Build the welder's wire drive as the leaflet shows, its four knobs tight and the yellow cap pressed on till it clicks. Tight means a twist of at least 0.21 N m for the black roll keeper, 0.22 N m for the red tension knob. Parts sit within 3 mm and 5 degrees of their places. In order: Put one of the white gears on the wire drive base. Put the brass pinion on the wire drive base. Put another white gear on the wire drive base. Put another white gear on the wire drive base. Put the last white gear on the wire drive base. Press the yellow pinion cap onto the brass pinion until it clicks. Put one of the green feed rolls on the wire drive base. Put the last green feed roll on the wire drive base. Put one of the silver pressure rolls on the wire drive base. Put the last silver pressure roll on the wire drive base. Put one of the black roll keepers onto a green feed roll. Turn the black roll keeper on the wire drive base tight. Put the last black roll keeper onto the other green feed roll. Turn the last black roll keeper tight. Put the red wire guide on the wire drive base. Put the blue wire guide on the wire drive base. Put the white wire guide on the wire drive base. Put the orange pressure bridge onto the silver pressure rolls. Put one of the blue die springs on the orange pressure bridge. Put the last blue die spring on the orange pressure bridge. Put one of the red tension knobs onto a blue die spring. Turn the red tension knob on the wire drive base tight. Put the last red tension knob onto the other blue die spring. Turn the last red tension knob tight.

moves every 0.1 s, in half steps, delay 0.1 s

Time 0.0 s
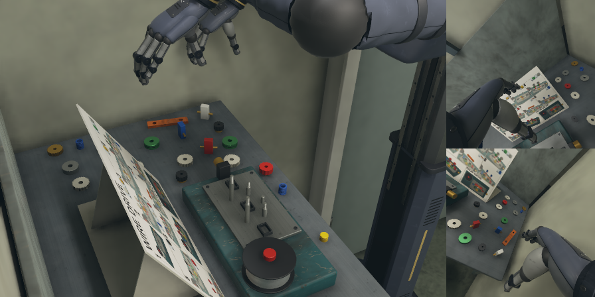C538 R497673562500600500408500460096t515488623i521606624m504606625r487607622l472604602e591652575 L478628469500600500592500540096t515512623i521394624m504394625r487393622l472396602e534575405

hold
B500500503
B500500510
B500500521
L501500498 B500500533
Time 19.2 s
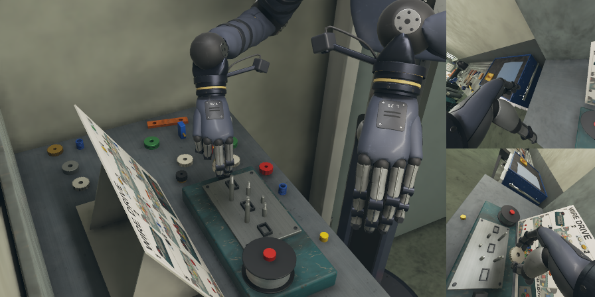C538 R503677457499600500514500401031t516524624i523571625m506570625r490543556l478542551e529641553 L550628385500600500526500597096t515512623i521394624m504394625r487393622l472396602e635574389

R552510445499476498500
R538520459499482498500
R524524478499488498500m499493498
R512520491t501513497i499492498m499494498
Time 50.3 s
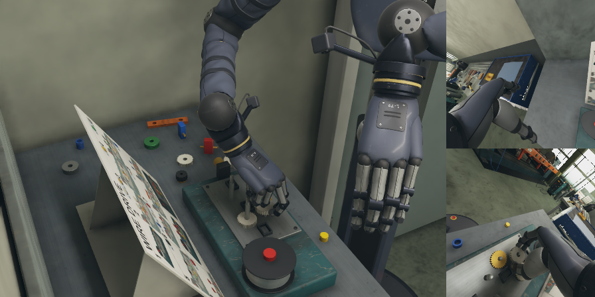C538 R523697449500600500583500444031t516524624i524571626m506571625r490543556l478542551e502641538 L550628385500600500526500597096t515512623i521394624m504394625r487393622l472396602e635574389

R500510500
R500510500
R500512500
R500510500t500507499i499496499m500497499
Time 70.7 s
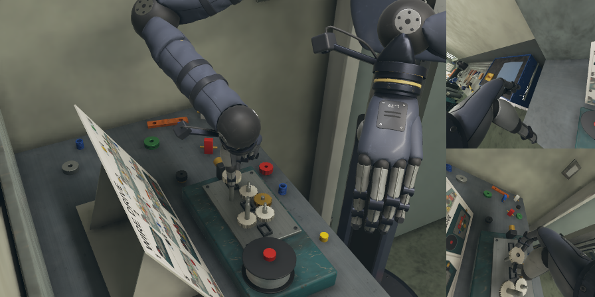C538 R507686461500600500507500600031t515524624i524570626m506569625r490542556l478542550e468617498 L550628385500600500526500597096t515512623i521394624m504394625r487393622l472396602e635574389

R500526500
R500538500
R501542502
R500542500
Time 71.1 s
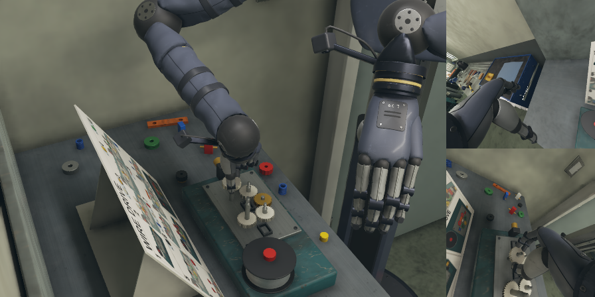C538 R507692461500600500507500600031t515524624i524570626m506569625r490542556l478542550e469619498 L550628385500600500526500597096t515512623i521394624m504394625r487393622l472396602e635574389

R500536500
R500528500
R500520500t502513497i498493498m500494498
R500512500t501504499i499498499m500498499
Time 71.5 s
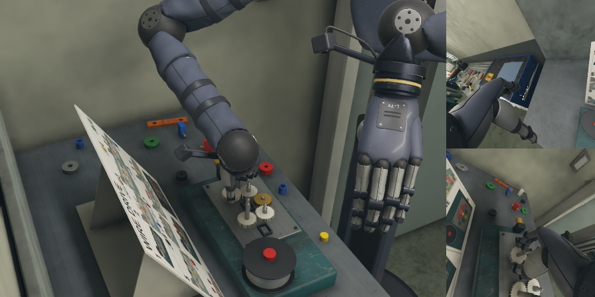C538 R507699461500600500507500600031t515524624i524570626m506569625r490542556l478542550e471623497 L550628385500600500526500597096t515512623i521394624m504394625r487393622l472396602e635574389

Rt500499500i500501500m500501500
Rt500498500i501502500m500502500
Rt500497500i501503500m500503500
Rt500496500i500504500m500504500
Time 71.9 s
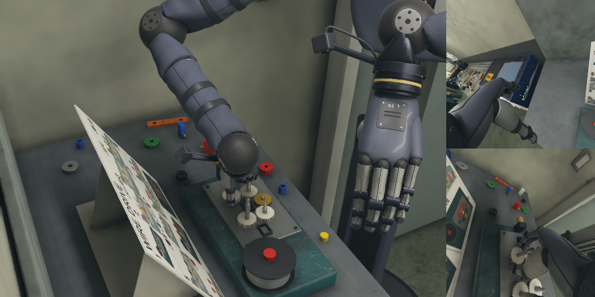C538 R506700461500600500507500600035t515521624i525572626m506571625r490542556l478542550e472623497 L550628385500600500526500597096t515512623i521394624m504394625r487393622l472396602e635574389

Rt500497500i500504500m500504500
Ri499502500r500498503l500499501
Ri499502500m500501500r500497503
Rr500498503l500499501
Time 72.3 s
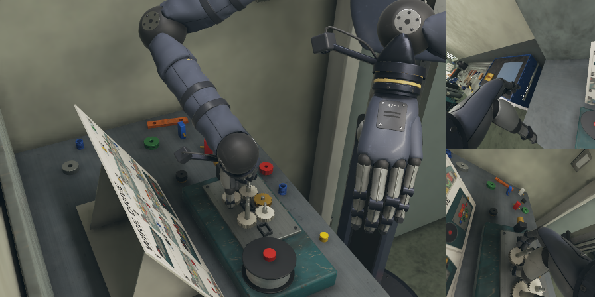C538 R506700461500600500507500600042t515518624i524575625m506575625r490541557l478541551e472623497 L550628385500600500526500597096t515512623i521394624m504394625r487393622l472396602e635574389

Rr500500502l500500501
Ri500502500l501500501
Rl501500501
R503496501i500503500r500501501l500500502
R503480501
R503462501t500504500i499497500m500496500r500500506l501498507
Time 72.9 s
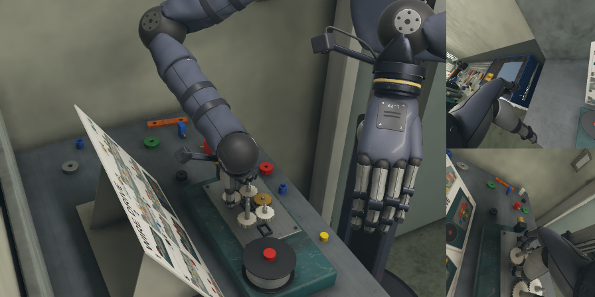C538 R506700461500600500507500600042t515518624i524575625m506575625r490541560l478541553e472623497 L550628385500600500526500597096t515512623i521394624m504394625r487393622l472396602e635575389

R500442500t500503500i499497500m500498500r500499505l501498506
R500430500t500509499i499495500m500496499r500500502l501499503
R503430497t499500500i500499500m500499500r500500501l500500501e483464494
R513440495t500506499i500497499m500496499r500500499l500500499e487470484
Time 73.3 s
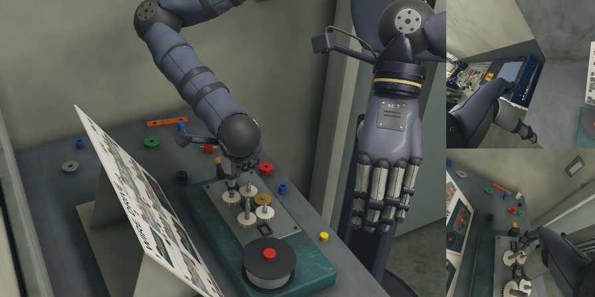C538 R507691461500600500507500600037t515521624i523574625m506573625r490540565l479539559e469619498 L550628385500600500526500597096t515512623i521394624m504394625r487393622l472396602e635574389

R534458489t500499500i500498500m500499500r500500501l500500501e495486470
R555478481t500504500i500498500m500498500l501500500e504504451
R575498473t500497501i500500501m500501501l500500501e517522435
R589514469e529532422
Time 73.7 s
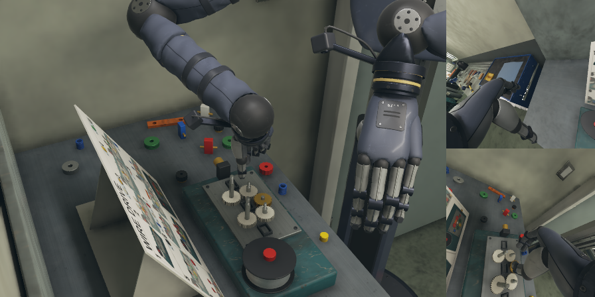C538 R513679459500600500507500600030t515525624i523570625m506570625r490540565l479539559e468615491 L550628385500600500526500597096t515512623i521394624m504394625r487393622l472396602e635574389

R595528467e541542419
R595536467t500499500e548540419
R595542469e556542424
R592548470
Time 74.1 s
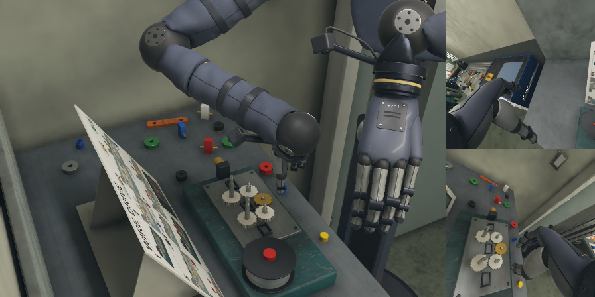C538 R533685452500600500507500600033t515523625i523571626m506571625r490541566l478539560e476623474 L550628385500600500526500597096t515512623i521394624m504394625r487393622l472396602e635574389

R583554471
R572558476
R554556483
R535552491
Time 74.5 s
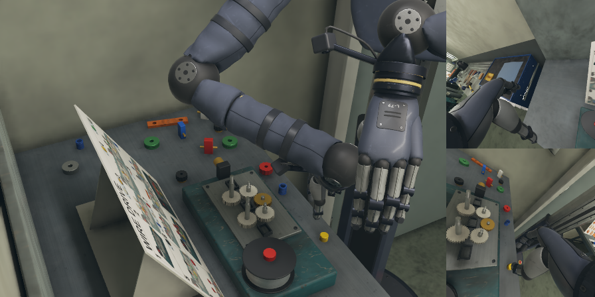C538 R551696446500600500507500600033t515523624i523571626m506571625r490541566l478539560e490633463 L550628385500600500526500597096t515512623i521394624m504394625r487393622l472396602e635574389

R517540495
R506528498
R502514499
hold
